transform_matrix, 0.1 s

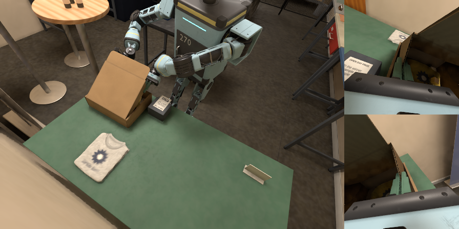R 511 -307 156, 97 19 -17, 17 -97 -16, 3. L 437 -34 155, 89 31 -34, 37 -92 14, 3. Base. Camera 856 548 900, -46 -36 -81, -72 69 10
right matrix: 0.193 0.168 0.967 0.511 -0.130 -0.972 0.194 -0.307 0.973 -0.163 -0.165 0.156; gripper: 0.003
left matrix: 0.267 0.368 0.890 0.437 0.248 -0.919 0.306 -0.034 0.931 0.139 -0.337 0.155; gripper: 0.003
base: 0.000 0.000 0.000

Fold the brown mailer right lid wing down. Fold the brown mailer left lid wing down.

right matrix: 0.202 0.159 0.966 0.511 -0.135 -0.973 0.188 -0.307 0.970 -0.168 -0.175 0.155
left matrix: 0.267 0.369 0.890 0.437 0.248 -0.919 0.306 -0.034 0.931 0.139 -0.337 0.155; gripper: 0.030
